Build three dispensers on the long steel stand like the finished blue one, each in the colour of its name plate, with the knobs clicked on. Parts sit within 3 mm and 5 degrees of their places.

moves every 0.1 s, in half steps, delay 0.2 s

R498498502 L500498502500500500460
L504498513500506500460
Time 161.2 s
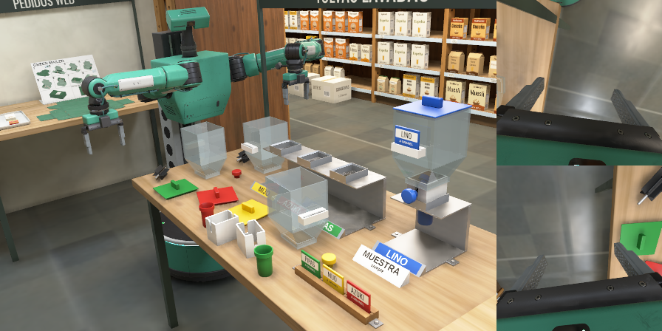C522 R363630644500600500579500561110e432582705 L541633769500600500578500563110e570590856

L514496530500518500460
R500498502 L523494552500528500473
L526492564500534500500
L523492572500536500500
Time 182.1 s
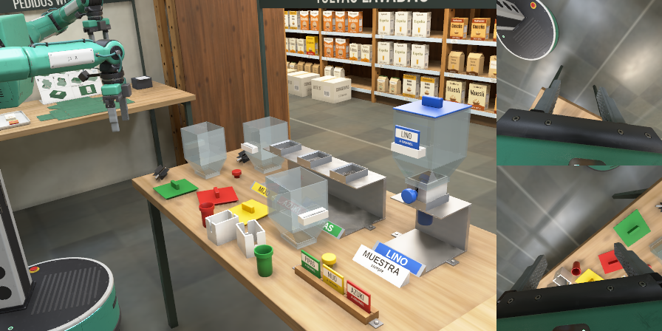C522 R394598597500600500499500600110e331538529 L328563782500600500555500583060e259532839

B489475518
B491480515
B493485511
B495490508
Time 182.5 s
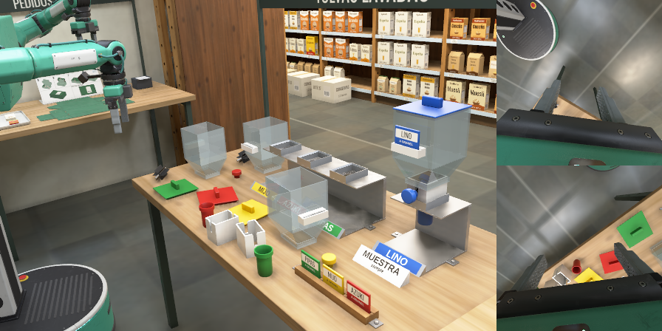C522 R396598593500600500492500600110e337538520 L318563773500600500550500587060e246532826

B497494504
B500497502
B503495500
B506491500
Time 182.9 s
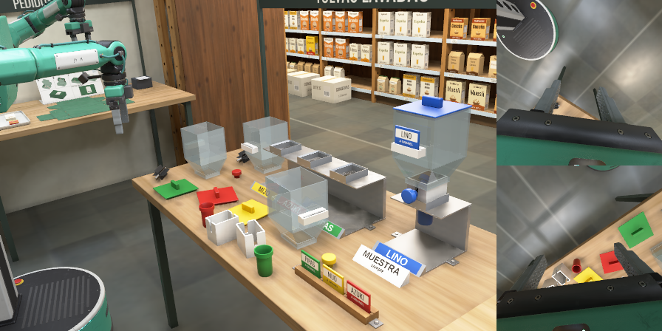C522 R397598591500600500490500599110e340538517 L315563770500600500548500588060e241532820

B510484500
B514478500
B518472500
B521467500
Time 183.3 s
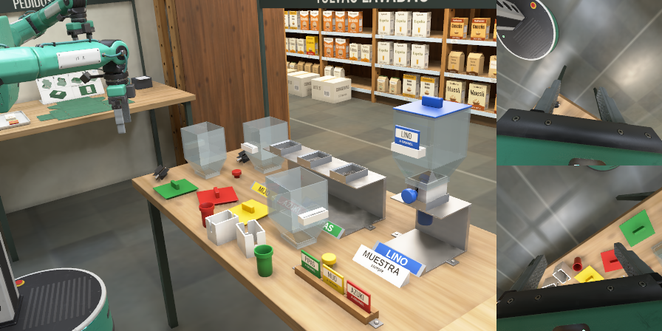C522 R399598589500600500490500599110e343538515 L317563768500600500548500588060e244532818

B525462500
B527457500
B530453500
B533449500
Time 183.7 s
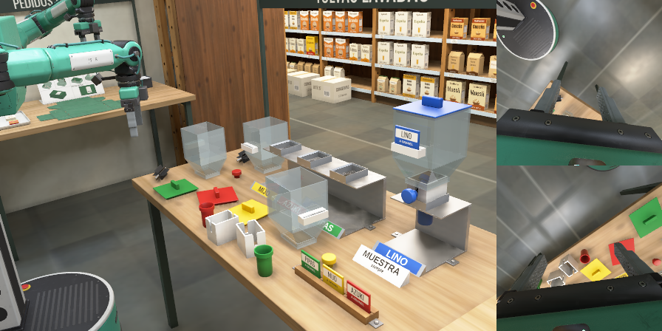C522 R412598579500600500490500599110e355538505 L330563758500600500548500588060e256532807

B535446500
B537442500
B538440500
B540438500
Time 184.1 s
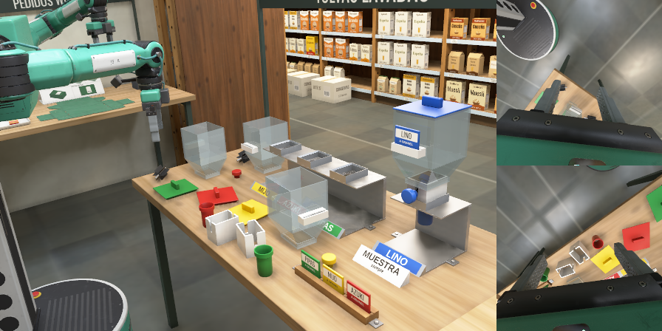C522 R430598563500600500490500599110e374538489 L349563742500600500548500588060e275532792

B540437500
B541435500
B541436500
B541436500
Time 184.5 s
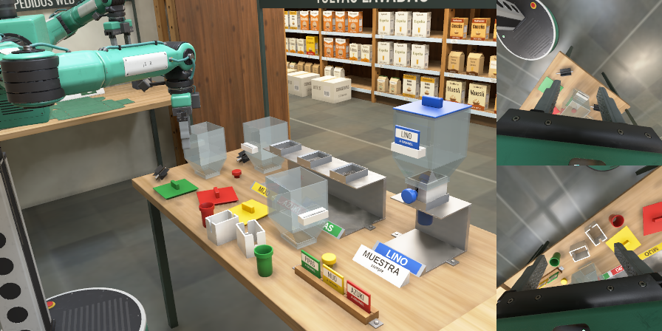C522 R454598543500600500490500599110e397538469 L372563722500600500548500588060e298532772

B541437500
B540438500
B538441500
B536443500
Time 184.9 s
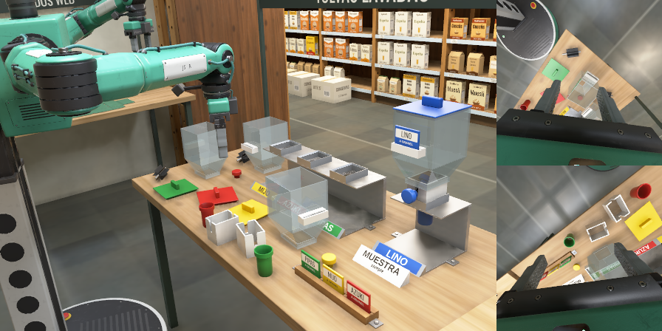C522 R478598523500600500490500599110e421538449 L396563702500600500548500588060e322532752

B535446500
B532449501
B529454500
B527458500
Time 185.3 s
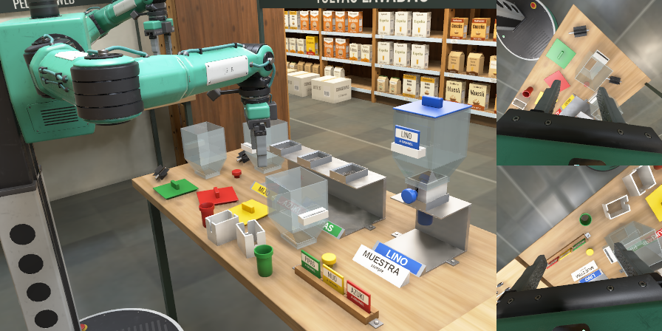C522 R500598505500600500490500599110e443538431 L418563683500600500548500588060e344532734

B524463500
B520468501
B517474500
B514479500
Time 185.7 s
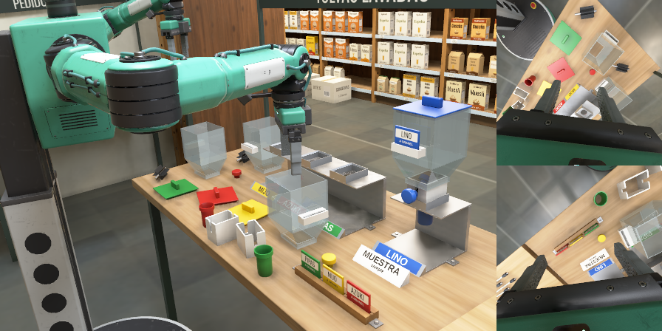C522 R516599491500600500490500599110e459538417 L434563670500600500548500588060e360532720

B510485500
B505491500
hold
hold
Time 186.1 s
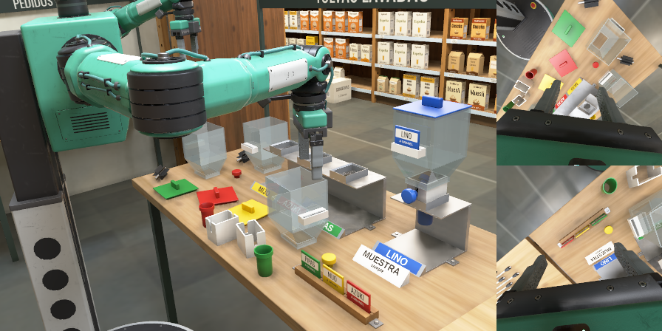C522 R525599484500600500490500599110e468538410 L443563663500600500548500588060e368532713

hold
hold
hold
hold
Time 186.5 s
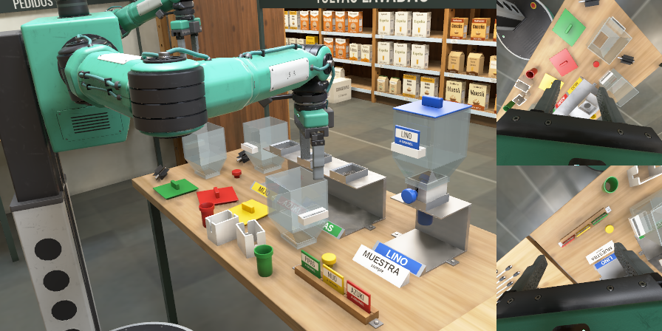C522 R525598484500600500490500599110e468538410 L443563662500600500548500588060e369532712

hold
hold
hold
hold
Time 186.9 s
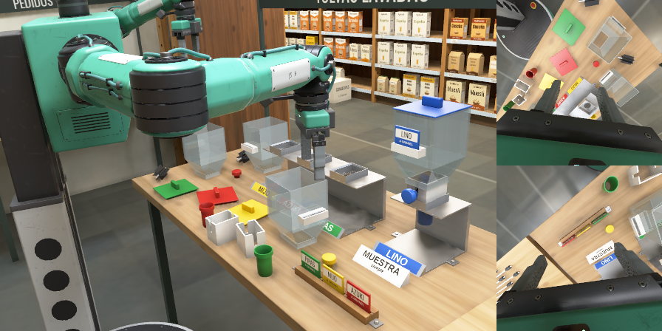C522 R525599484500600500490500599110e469538410 L443563662500600500548500588060e369532712

R485510518
R470522540
R455534563500492500500
R445540575500484500462
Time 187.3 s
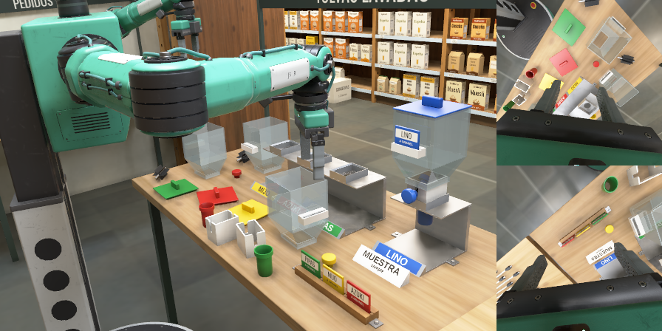C522 R524599485500600500490500599110e469538410 L443563662500600500548500588060e369532712

R440544583500478500500
R440546583500476500500e555510544
R441546581500476500500e558508550
R440546583500474500500
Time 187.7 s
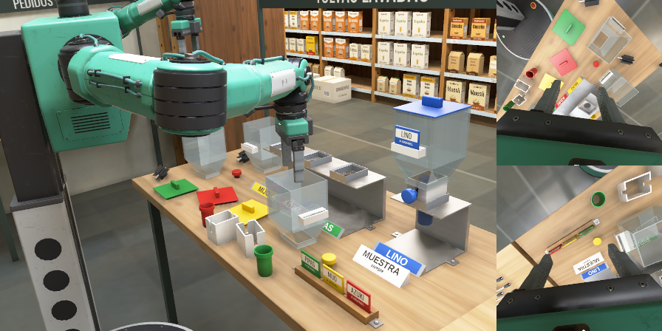C522 R514607500500600500480500598080e476540415 L443563662500600500548500588060e369532712

R440546583502474500500
R441548581502474500500
R441548581502474500500
R441548579500474500500e559530585
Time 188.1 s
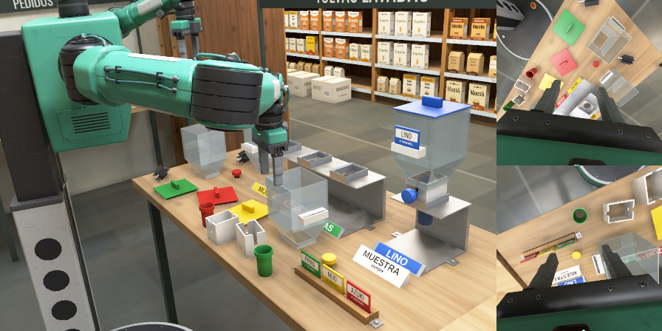C522 R502617517500600500463500593072e489543427 L443563662500600500548500588060e369532712

R441546581500476500500e558530597
R441546581500476500500e551536598
R439546580502474498500e542544605
R439546579502474500500e536542608
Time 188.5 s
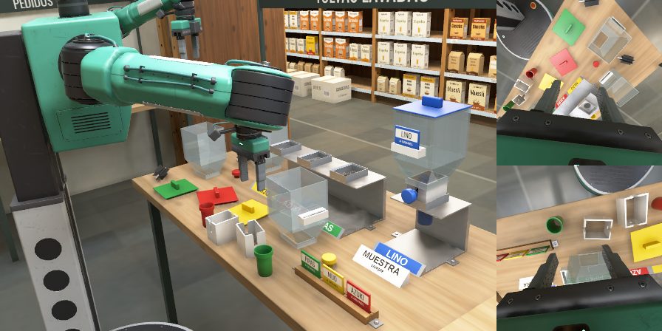C522 R490628534500600499447500585072e501550444 L443563662500600500548500588060e369532712

R439544579502474500500
R439544580500474500500
R439544580500474500500
R439542580502476500500
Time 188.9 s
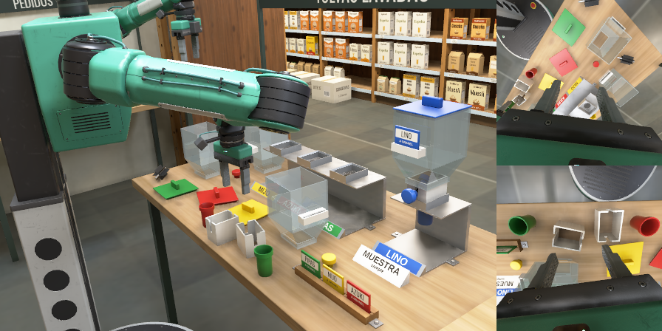C522 R478637551500600500432500573072e509558467 L443563663500600500548500588060e369532712

R439540580502476500500
R439540580502474500500e491538614
R441540579500474500500e487532609
R448540572500478498500e481532596
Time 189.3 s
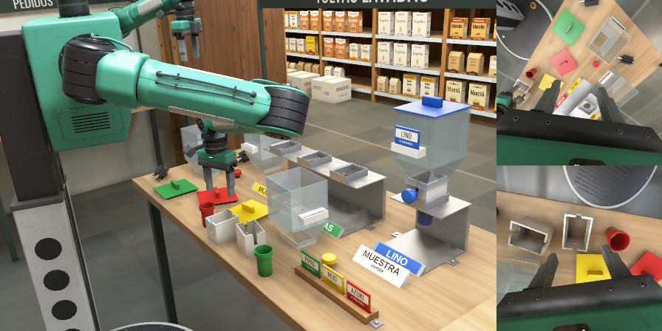C522 R465647568500600500420500560072e510569490 L443563663500600500548500588060e369532712

R461534551502488500500e481530566
R473526533502494500500e484524540
R486514512
hold
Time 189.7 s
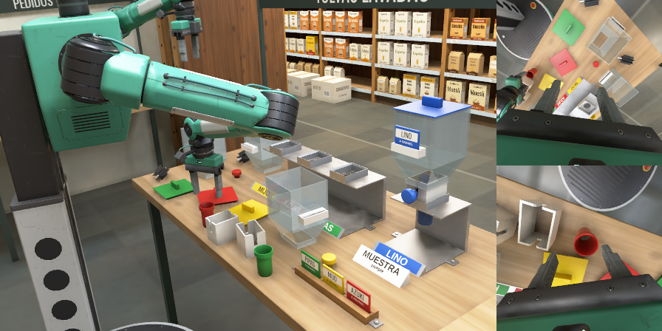C522 R455655583500600499412501547072e506575510 L443563663500600500548500588060e369532712

hold
hold
hold
hold
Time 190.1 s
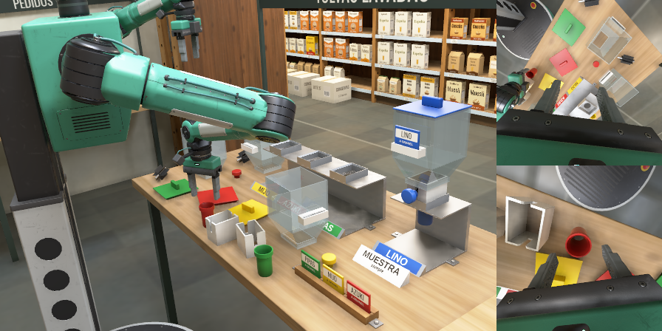C522 R453657584500600500411500546072e505577512 L443563663500600500548500588060e369532712

R501498496
hold
R501500496
hold
hold
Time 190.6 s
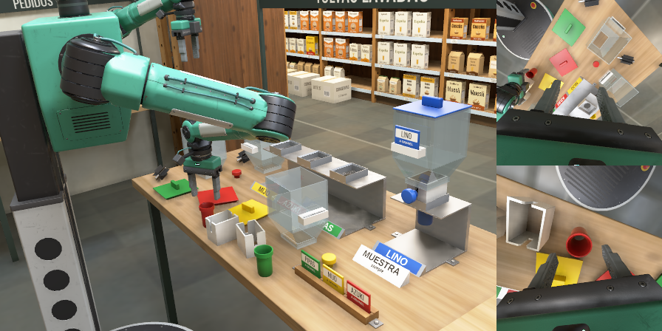C522 R453657584500600500411500546072e505577512 L443563663500600500548500588060e369532712

hold
R496512497
R497526495502502498500
R497534495
R499532496
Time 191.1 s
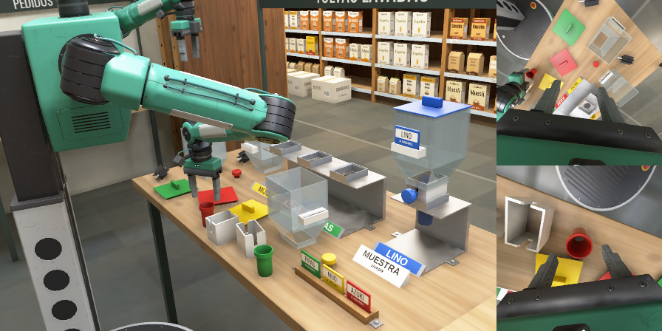C522 R453659584500600500411500546072e505578512 L443563663500600500548500588060e369532712

R500526498
R498518498
R498510498
hold
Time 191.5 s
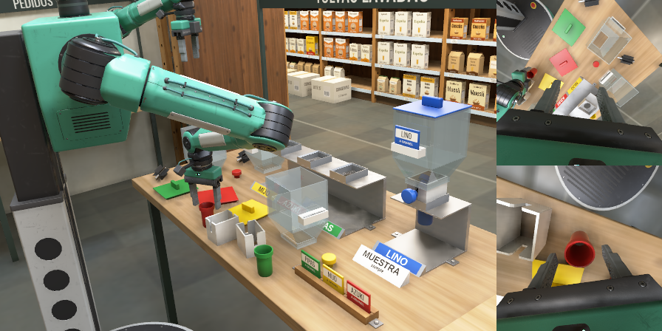C522 R453665584501600501412501547072e503582511 L443563663500600500548500588060e369532712

hold
hold
R498498500500500500460
R498498500500500500460
R498498498500500500460
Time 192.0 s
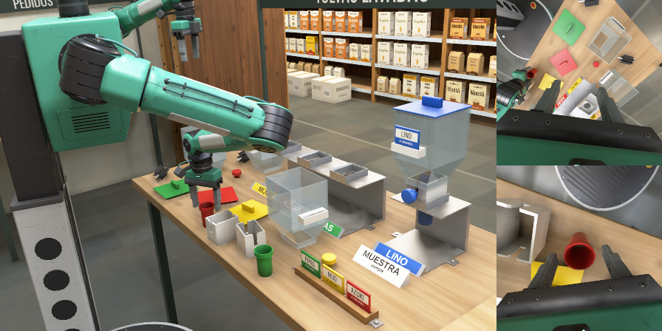C522 R453666584501600501412501547072e503583511 L443563663500600500548500588060e369532712

R498498498502500500490
R504488499502500500490
R512470502500500498490
R529450510500494498500e518458504
